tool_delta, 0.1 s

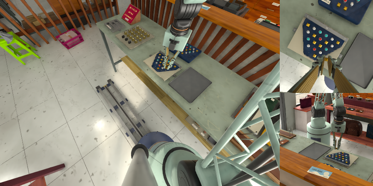R 200 516 487, 2 100 -1, 87 -2 -49, 13. Camera 1457, 0 89 45, 100 0 0

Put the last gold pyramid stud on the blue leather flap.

R506452503503500519487
